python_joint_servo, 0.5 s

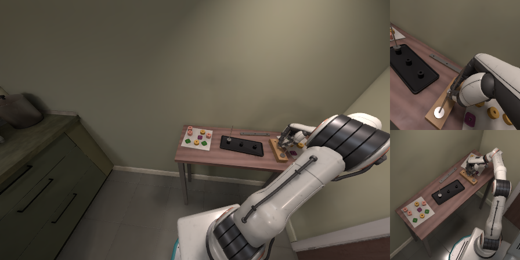R joints 70 35 83 24 81 -103, 419 -493 79, 6 31 -95, 100 -8 4, 0, tips 23 56 176, 23 79 178, 9 63 94, -14 58 83, -30 58 75. Torso joints 491. Base. Camera 21 136 683, 71 -15 -69, -21 -98 0
arm.servo_j([1.226, 0.604, 1.444, 0.415, 1.412, -1.806])
arm.gripper.move(0.000)
arm.move_thumb(0.023, 0.056, 0.176)
arm.move_index(0.023, 0.079, 0.178)
arm.move_middle(0.009, 0.063, 0.094)
arm.move_ring(-0.014, 0.058, 0.083)
arm.move_little(-0.030, 0.058, 0.075)
torso.move(0.491)
base.move(0.000, 0.000, 0.000)

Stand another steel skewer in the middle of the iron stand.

arm.servo_j([1.227, 0.593, 1.425, 0.396, 1.441, -1.792])
arm.move_thumb(0.023, 0.071, 0.171)
arm.move_index(0.025, 0.062, 0.172)
arm.move_middle(0.009, 0.063, 0.090)
arm.move_ring(-0.015, 0.060, 0.080)
arm.move_little(-0.030, 0.059, 0.072)
